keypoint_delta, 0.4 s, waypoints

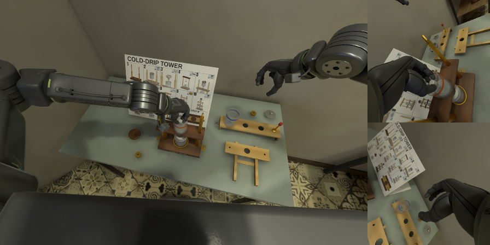R 253 344 338, -1 100 -1, -30 0 95, 35, tips 13 15 105, 20 63 106, 5 63 106, -9 34 56, -18 33 50. L -12 470 297, 1 100 1, -83 1 -56, 10, tips 12 -26 104, 21 -48 106, 6 -50 105, -9 -37 47, -18 -35 43. Base. Head 3 59. Camera 680, 0 85 52, 100 0 0

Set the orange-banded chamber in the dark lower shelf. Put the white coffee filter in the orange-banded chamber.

R569581539491499504514499498t500501500i500498500m500497500r500501500l499500499 L499477500496500497504500502t500500500i500498500m500498500r500500500l500500500 B500500500
